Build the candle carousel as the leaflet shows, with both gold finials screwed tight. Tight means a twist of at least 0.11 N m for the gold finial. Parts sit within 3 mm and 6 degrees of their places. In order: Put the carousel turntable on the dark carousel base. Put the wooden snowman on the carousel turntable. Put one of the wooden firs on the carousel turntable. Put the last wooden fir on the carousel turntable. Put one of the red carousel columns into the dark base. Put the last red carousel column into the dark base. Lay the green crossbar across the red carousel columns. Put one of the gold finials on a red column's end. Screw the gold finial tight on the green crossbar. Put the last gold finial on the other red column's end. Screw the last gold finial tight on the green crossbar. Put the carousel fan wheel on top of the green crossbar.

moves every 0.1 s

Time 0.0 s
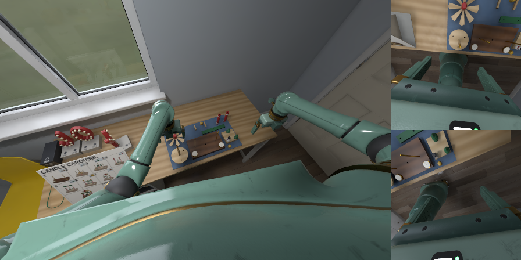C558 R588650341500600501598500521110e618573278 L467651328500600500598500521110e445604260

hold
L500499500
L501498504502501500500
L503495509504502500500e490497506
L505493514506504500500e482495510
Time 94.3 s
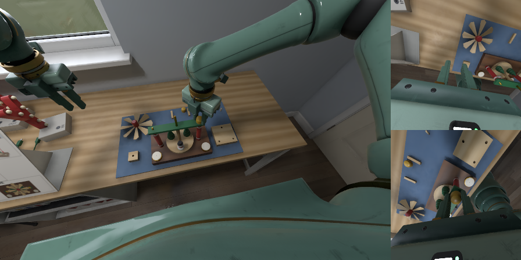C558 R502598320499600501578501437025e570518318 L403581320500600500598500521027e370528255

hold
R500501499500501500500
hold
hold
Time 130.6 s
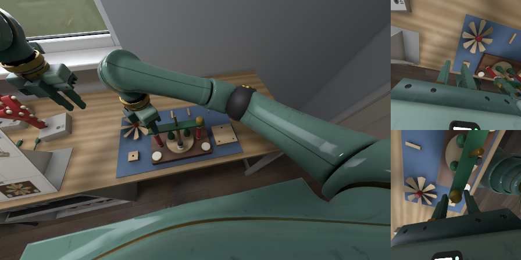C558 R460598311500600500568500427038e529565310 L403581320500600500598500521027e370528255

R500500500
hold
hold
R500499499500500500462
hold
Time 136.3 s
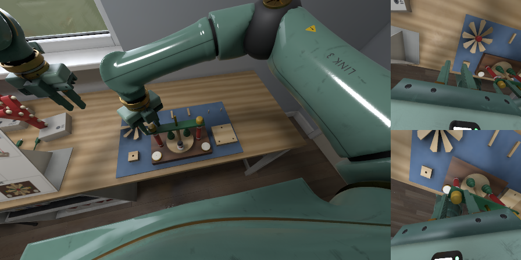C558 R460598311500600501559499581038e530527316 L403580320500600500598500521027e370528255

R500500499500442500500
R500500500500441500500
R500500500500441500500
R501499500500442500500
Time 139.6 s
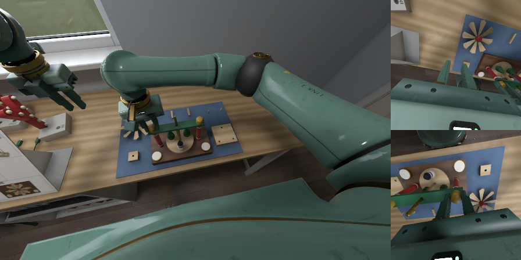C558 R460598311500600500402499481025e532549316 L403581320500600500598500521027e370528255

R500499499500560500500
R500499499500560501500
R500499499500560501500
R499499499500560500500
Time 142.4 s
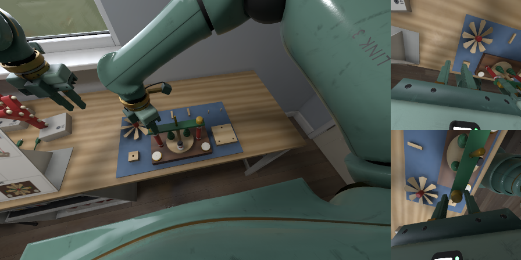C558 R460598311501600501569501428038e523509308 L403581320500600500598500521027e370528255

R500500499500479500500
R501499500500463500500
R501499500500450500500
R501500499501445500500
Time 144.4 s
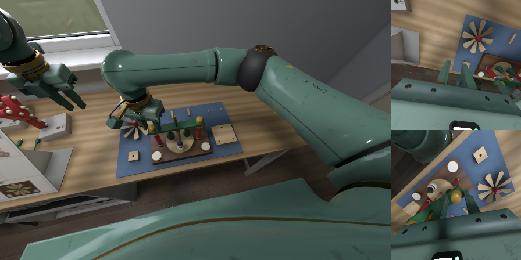C558 R460598311500600499402500520038e532547317 L403581320500600500598500521027e370528255

R500499499500443500500
R501500499500443500500e498520495
R501500499500445501500
R501500500500457501500
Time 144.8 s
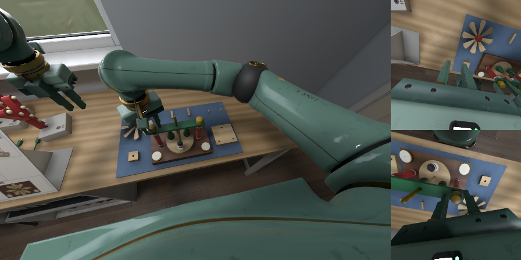C558 R460598311501600500426501433038e531554315 L403581320500600500598500521027e370528255

R500500500500470500500
R500500500500485500500
R500500499500495500500
hold
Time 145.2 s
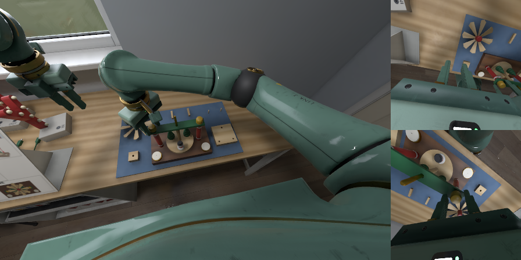C558 R460598311501600500447501415038e531556314 L403581320500600500598500521027e370528255

hold
hold
R500499500500500500462
hold
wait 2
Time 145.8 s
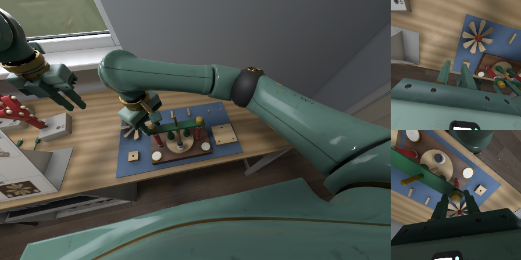C558 R460598311501600500447501415038e531556314 L403581320500600500598500521027e370528255

hold
hold
hold
hold
R501499499500505500500
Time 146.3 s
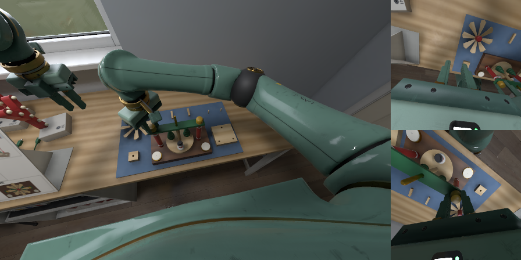C558 R460598311502600500446501416025e531556314 L403581320500600500598500521027e370528255

R500499499500515500500
R500499499500529500500
R500499499500544500500
R500499499500554500500e503486504
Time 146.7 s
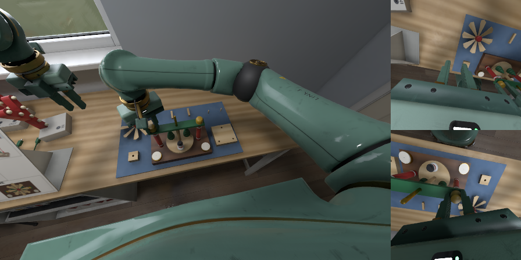C558 R460598311501600499413500452025e531553315 L403581320500600500598500521027e370528255

R500499499500557500500
R500499499500557500500
R500499499500557500500
R500499499500557500500
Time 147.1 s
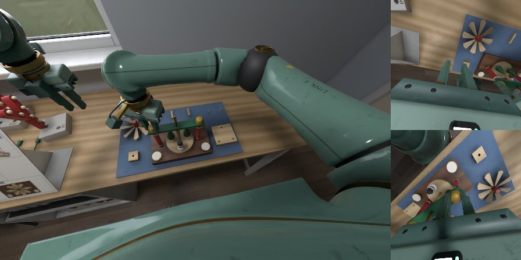C558 R460598311499600499406499533025e533546317 L403581320500600500598500521027e370528255

R500499500500557500500
R500499500500557500500
R500499500500557500500
R500499500500557500500e498485500
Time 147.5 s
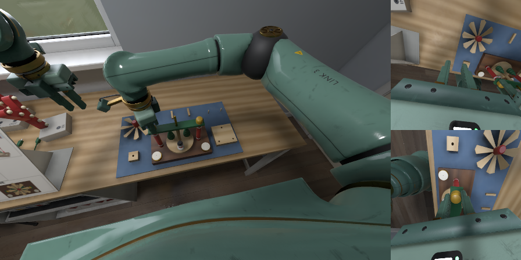C558 R460598311498600500452499587025e533538318 L403581320500600500598500521027e370528255

R500499500500557500500
R500499500499557500500
R500499500499557500500
R500499500500557500500
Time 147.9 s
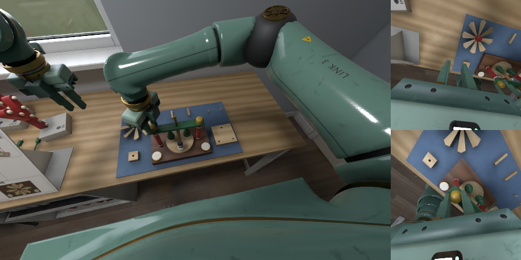C558 R460599311498600502543500590025e532531317 L403581320500600500598500521027e370528255

R500499500500557500500
R500499500500557500500
R499499500500557501500
R499499499500557501500
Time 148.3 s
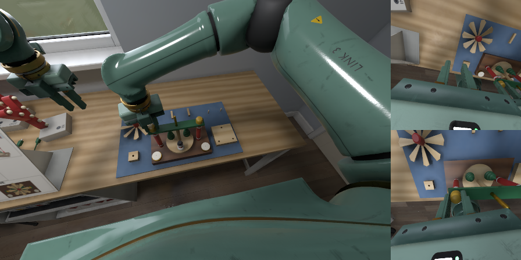C558 R460599311499600503596500529025e529522315 L403581320500600500598500521027e370528255

R499499499500557501500
R499499499500557501500
R499499500500557501500
R498499500500549501500
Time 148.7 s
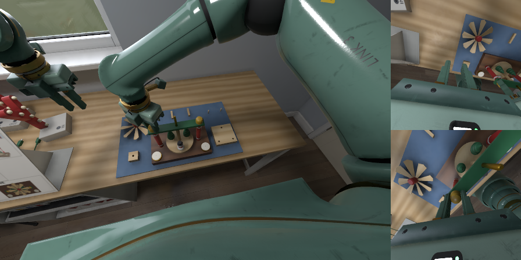C558 R460599311501600503590501457025e526514311 L403581320500600500598500521027e370528255

R498499500500536501500
R498499500500522501500
R498499500500510501500
hold
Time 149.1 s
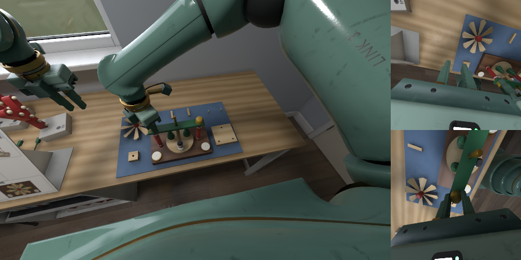C558 R460599311501600502568501427025e524511309 L403581320500600500598500521027e370528255

hold
R498499500500499501513
hold
hold
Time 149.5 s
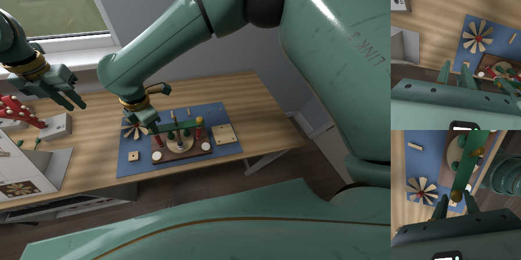C558 R460599311501600502568501427038e524511309 L403581320500600500598500521027e371528255

hold
R500499499500498500500
R500499499500490500500
R500500499500479500500
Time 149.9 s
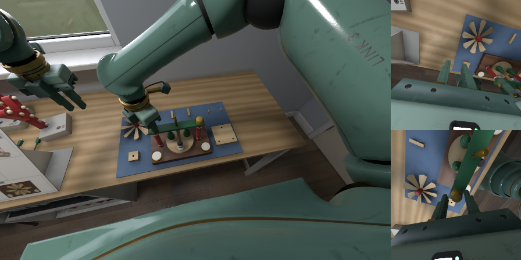C558 R460599311500600502575501434038e524511310 L403581320500600500598500521027e370528255

R501500500500464500500
R501500500500451500500
R500500499500445500500
R500500499500442500500
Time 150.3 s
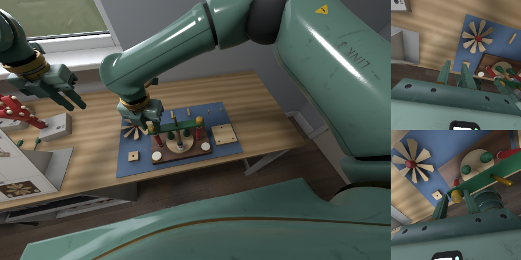C558 R459599311499600502600501500038e528518313 L403581320500600500598500521027e370528255

R501500499500443500500
R501500499500443500500
R500499499500443500500
R500499499500443500500
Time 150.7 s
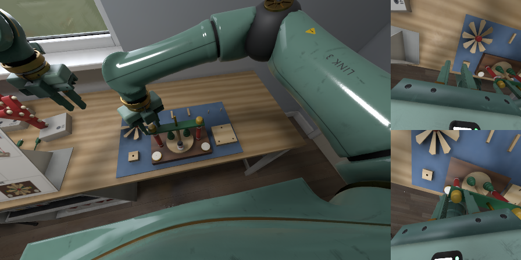C558 R459598311498600501566501575038e531527316 L403581320500600500598500521027e370528255

R500500499500443500500
R501500499500443500500
R501500500500444500500
R501500499500443500500
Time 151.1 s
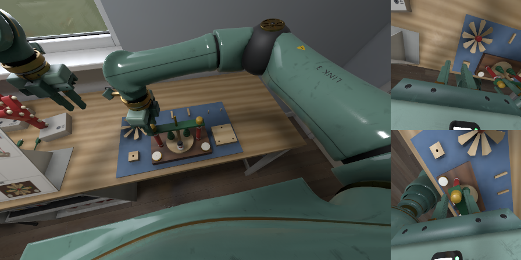C558 R460598311499600499489501599038e532535317 L403581320500600500598500521027e370528255

R501500499500443500500
R500500499500443500500
R500500499500442500500
R501500499500443500500
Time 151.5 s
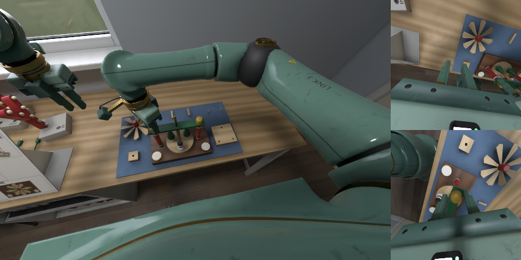C558 R460598310501600498418501558038e532543317 L403581320500600500598500521027e370528255

R501499499499443500500
R501499500499443500500
R500500500500444501500
R500500499500444501500
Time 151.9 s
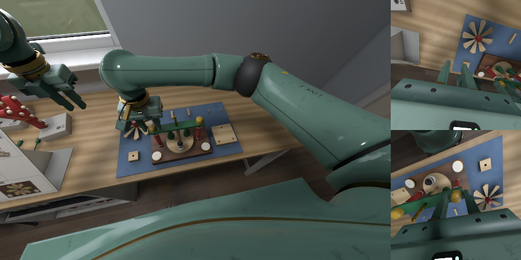C558 R460598311502600499402502479038e531549316 L403581320500600500598500521027e370528255

R501500499500443500500e497519495
R501499500500445500500
R501500500500457500500
R500500499500470500500
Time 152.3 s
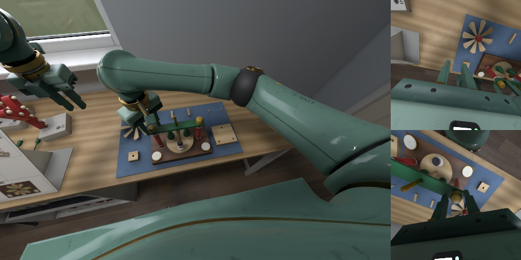C558 R460598311503600500440502420038e530556314 L403581320500600500598500521027e370528255

R500500499500485500500
R500499500500495500500
hold
hold
hold
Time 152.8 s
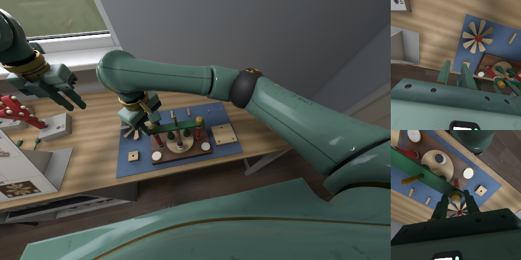C558 R460598311503600500447502415038e530557314 L403581320500600500598500521027e370528255

R500500499500500500462
hold
hold
hold
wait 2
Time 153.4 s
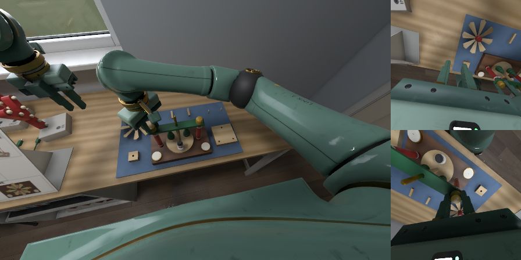C558 R460598311503600501447502415025e530557313 L403581320500600500598500521027e370528255

hold
hold
R501499499500506500500
R500499499500515500500
R500499499500529500500
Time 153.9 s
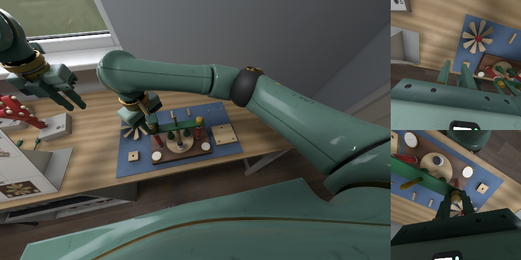C558 R460598311503600500439502421025e530556314 L403581320500600500598500521027e370528255

R500499499500544500500
R500499500500553500500e504488505
R500499500500556500500
R500499500500557500500
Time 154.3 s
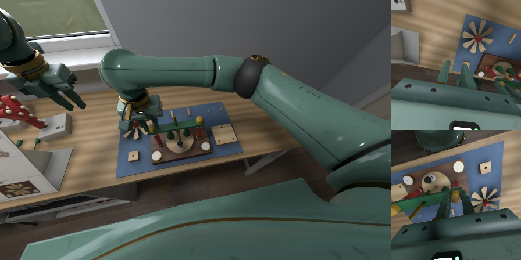C558 R460598310501600498400501491025e531550316 L403580320500600500598500521027e370528255

R500499500500557500500
R500499500500558500500
R500499500500558499500
R500499500500557499500
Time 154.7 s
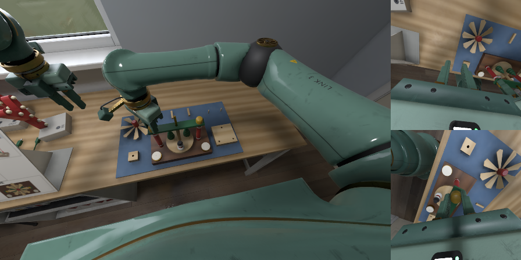C558 R460598310498600498427500568025e533543317 L403580320500600500598500521027e370528255

R500499500500557499500e501485501
R500499500500558500500
R500499500500557500500
R500499500499557500500
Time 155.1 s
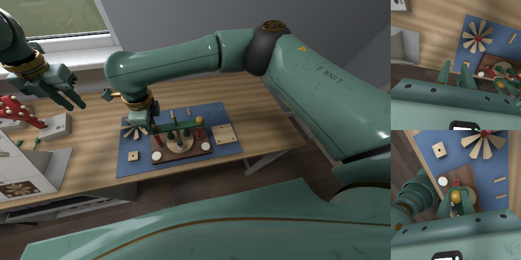C558 R459598311497600500502500600025e533536318 L403581320500600500598500521027e370528255

R500499500499557500500
R500499500500557500500
R501499499500557500500
R500499499499558500500
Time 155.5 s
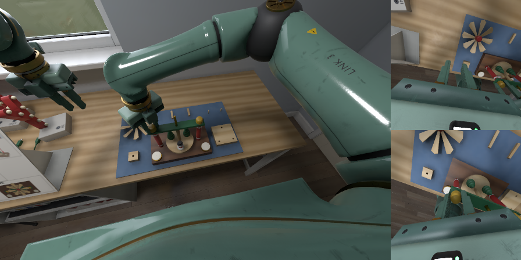C558 R460598311497600503575500566026e532527317 L403581320500600500598500521027e370528255

R500499499499559501500
R499499499499558501500
R499499499500558501500
R499499499500558501500
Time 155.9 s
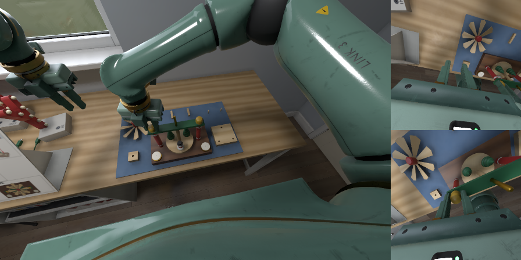C558 R460599311499600504599501488026e528518314 L403581320500600500598500521027e370528255

R499499499500558501500
R499498500500551501500
R499498500500537501500
R499498500500523502500
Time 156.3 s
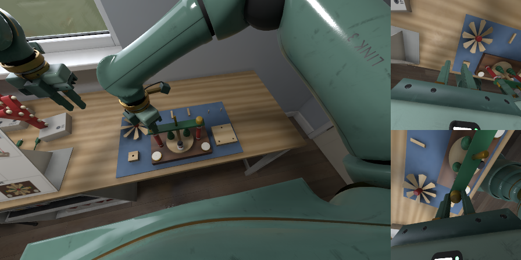C558 R460599310501600503572502431026e524512310 L403581320500600500598500521027e370528255

hold
R499499501
hold
hold
R499499501500500500513
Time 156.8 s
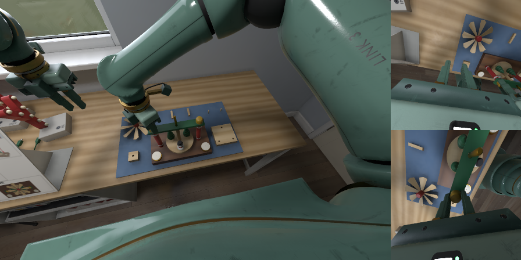C558 R460599310501600503569502427025e524511310 L403581320500600500598500521027e370528255

hold
hold
hold
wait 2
R500492499 L504507503500500500518
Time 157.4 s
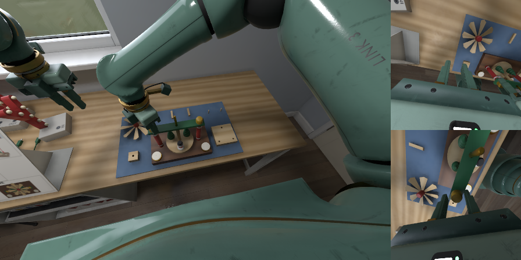C558 R460599311501600503569502427038e524511310 L403581320500600500598500521027e370528255

R500483499 L508515508
R503478500 L515525514
R507476501 L521532520
R516477502500498500500 L525536524
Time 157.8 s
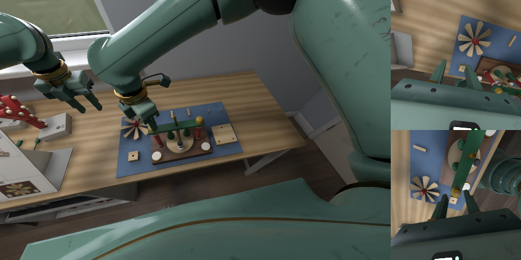C558 R461590311501600503569502427038e527506309 L409591325500600500598500521045e374533262

R526479504501495499500 L528537525
R537482506502491498500 L528537524
R545484508502487498500 L527538522
R549487510502485497500 L522540518
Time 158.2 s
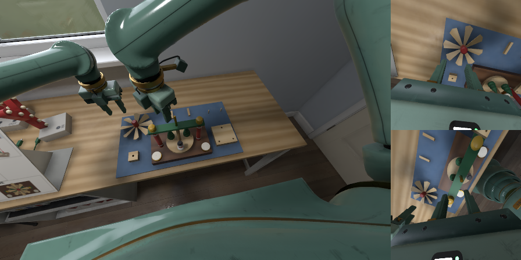C558 R475582313501600506577503436038e541499310 L420607336500600499598500521045e384541274

R551490511502485497500 L516540513
R551493511502485497500 L508534507
R551494510502485497500 L504526504
R552495511503484497500 L502518501
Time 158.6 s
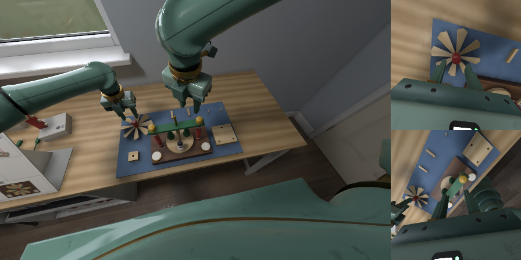C558 R497579318503599510589502455038e562497311 L424621340500600500598500521045e390550278

R551497511503485498500 L501511500
R551499512503485498500
R550500512503485498500
R547502511503486498500
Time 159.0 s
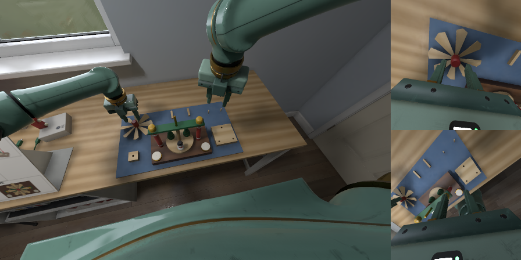C558 R515578323502599515596502474038e585501308 L425624340500600500598500521045e391551278

R542504510503489498500
R533504508
R522504505500498499500
R514503503
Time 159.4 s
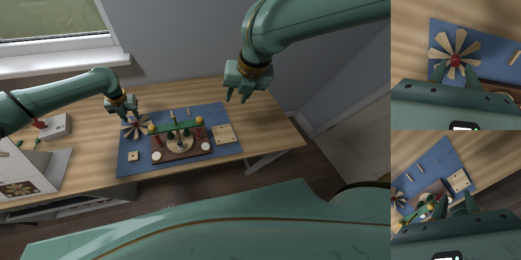C558 R531579327501598518599501486038e599507303 L425624340500600500598500521045e391551278

R509502501500500499500
R504501500
hold
hold
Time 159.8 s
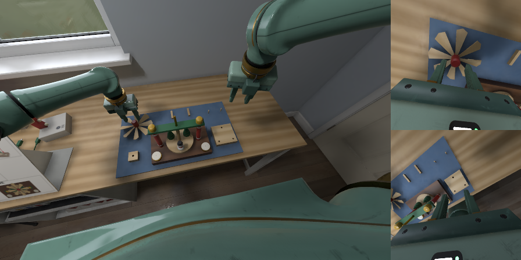C558 R534580327502598518599500486038e601508302 L425624340500600500598500521045e391551278

hold
L500507499500501500500
L500514498
L500518499
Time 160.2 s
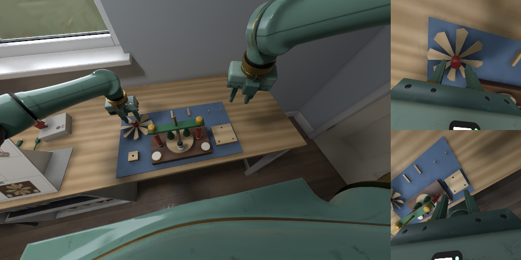C558 R534580327502598518599500486038e601508302 L424627339500600500598500520045e391553278

L500517500
L500513499
L500508499
L500504499
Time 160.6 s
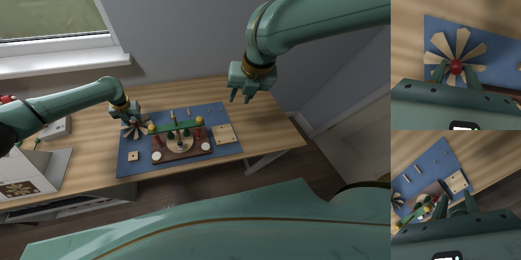C558 R534580327502598518599500486038e601508302 L424633339500600500598500520045e393556278

hold
hold
L500499500
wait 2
L500499500500500500460
L500499500500500500460
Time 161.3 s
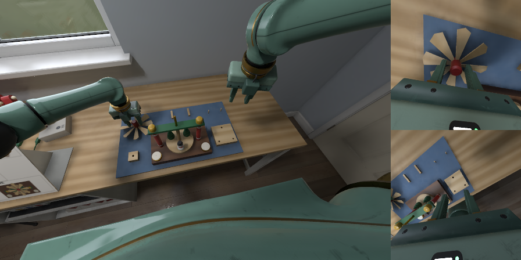C558 R534580327502598518599500486038e601508302 L424634339500600500598500520033e393557278

L500499500500500500467
L500500499
hold
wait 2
L500491500
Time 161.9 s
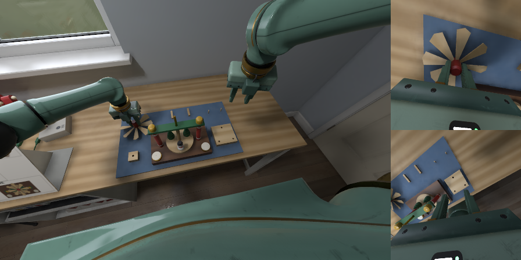C558 R534580327502598518599500486038e601508302 L424633339500600500598500520025e393557278

L500482500
L503472499
L506465498
L513458496e497474504
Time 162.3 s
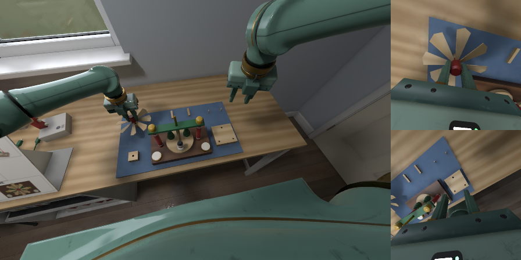C558 R534580327502598518599500486038e601508302 L426623339500600501598500520025e390551278

L521454493
L527453491499500501500
L530454490
L533456488
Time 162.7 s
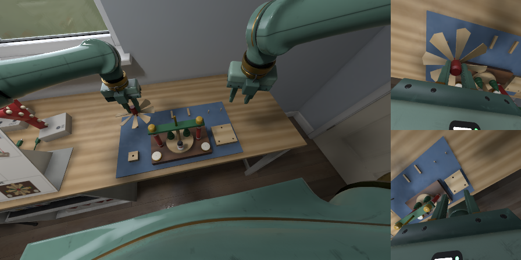C558 R534580327502598518599500486038e601508302 L437602336499600501598501520025e391539280

L535458486
L538460484
L539463482
L541467480
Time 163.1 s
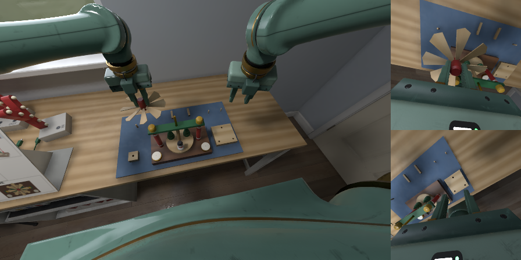C558 R534580327502598518599500486038e601508302 L453585329499600500598501520025e396527283

L543471478
L545477477
L546482476
L541489479
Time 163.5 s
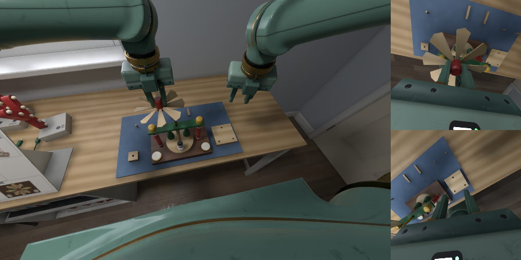C558 R534580327502598518599500486038e601508302 L472576319499600500598501520025e406517287

L533494484
L522499490
L514502494
L506506498
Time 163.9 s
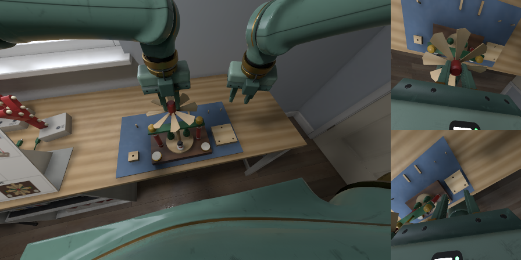C558 R534580327502598518599500486038e601508302 L480577316500600500598500520025e414515289

L502507499
L500505500
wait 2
L500499499
hold
